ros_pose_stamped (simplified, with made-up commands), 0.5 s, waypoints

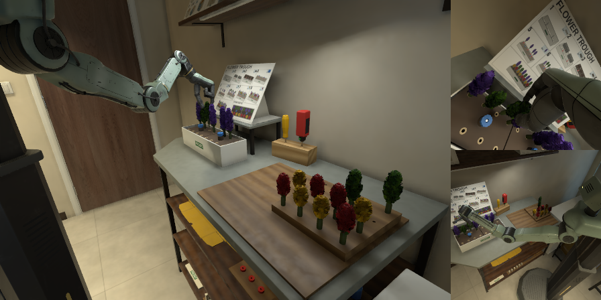R 830 -126 232, -14 -15 -98, 73 -68 0, 20, tips 20 28 149, 20 81 150, 8 54 76, -13 52 67. Base. Camera -368 -574 446, 89 27 -35, 26 -96 -8
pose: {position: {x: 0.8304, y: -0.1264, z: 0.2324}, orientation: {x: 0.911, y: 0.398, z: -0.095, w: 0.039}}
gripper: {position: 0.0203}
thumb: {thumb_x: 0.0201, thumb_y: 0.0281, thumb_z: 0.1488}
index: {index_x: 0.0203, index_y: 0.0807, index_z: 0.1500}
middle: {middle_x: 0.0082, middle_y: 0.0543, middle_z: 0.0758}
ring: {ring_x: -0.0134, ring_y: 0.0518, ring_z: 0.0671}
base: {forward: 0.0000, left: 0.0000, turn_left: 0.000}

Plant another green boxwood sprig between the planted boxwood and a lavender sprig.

pose: {position: {x: 0.8300, y: -0.1273, z: 0.2142}, orientation: {x: 0.911, y: 0.398, z: -0.095, w: 0.039}}
gripper: {position: 0.0050}
thumb: {thumb_x: 0.0204, thumb_y: 0.0414, thumb_z: 0.1456}
index: {index_x: 0.0222, index_y: 0.0676, index_z: 0.1470}
middle: {middle_x: 0.0082, middle_y: 0.0534, middle_z: 0.0764}
base: {forward: 0.0001, left: 0.0000, turn_left: -0.001}
